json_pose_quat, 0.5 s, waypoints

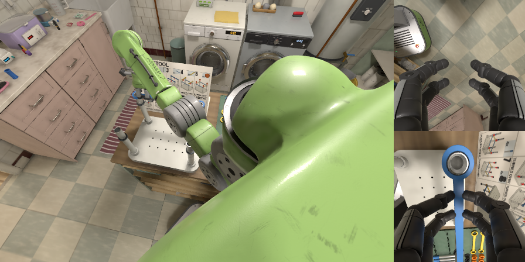R 593 -286 256, 2 -6 -100, 53 -85 6, 9, tips 19 -13 145, 18 12 145, -18 12 145, -18 -14 145. L 162 584 149, 0 0 -100, 26 97 0, 34, tips 18 25 146, 18 -25 146, -18 -25 147, -18 25 147. Base. Head -47 59. Camera 80 -49 806, 35 -38 -86, -73 -68 0
{"right": {"position": [0.593, -0.286, 0.256], "rotation": [0.031, 0.961, 0.274, 0.004], "gripper": 0.009, "thumb": [0.019, -0.013, 0.145], "index": [0.018, 0.012, 0.145], "middle": [-0.018, 0.012, 0.145], "ring": [-0.018, -0.014, 0.145]}, "left": {"position": [0.162, 0.584, 0.149], "rotation": [0.002, -0.129, -0.992, -0.001], "gripper": 0.034, "thumb": [0.018, 0.025, 0.146], "index": [0.018, -0.025, 0.146], "middle": [-0.018, -0.025, 0.147], "ring": [-0.018, 0.025, 0.147]}, "base": [0.000, 0.000, 0.000], "head": [-0.823, 1.025]}

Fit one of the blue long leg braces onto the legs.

{"right": {"position": [0.593, -0.286, 0.223], "rotation": [0.034, 0.961, 0.275, 0.009], "gripper": 0.000, "thumb": [0.018, 0.015, 0.128], "index": [0.018, -0.028, 0.118], "middle": [-0.018, -0.029, 0.117], "ring": [-0.018, 0.027, 0.118]}, "left": {"position": [0.162, 0.585, 0.149], "gripper": 0.035, "thumb": [0.018, 0.025, 0.147], "index": [0.018, -0.025, 0.147]}, "head": [-0.821, 1.025]}
